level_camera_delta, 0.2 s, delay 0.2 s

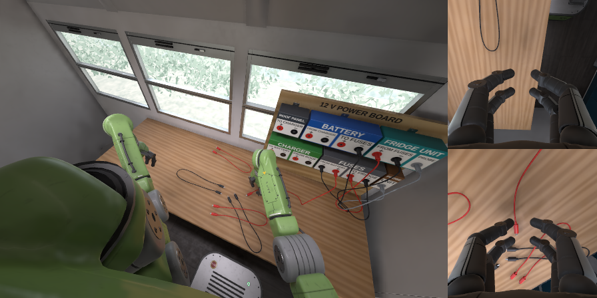R 177 727 357, 9 100 3, 44 -1 -90, 26, tips 18 -21 147, 18 21 147, -18 21 147, -18 -21 147. L -363 604 401, 0 100 0, -38 0 -92, 26, tips 18 21 147, 18 -21 147, -18 -21 147, -18 21 147. Base. Camera 826, 0 76 65, 100 0 0

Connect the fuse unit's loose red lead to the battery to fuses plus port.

R479531509501498501500t500500500i500500500m500500500r500500500 L500500500500500500499t500499500i500500500m500500500r500500500 B500500500
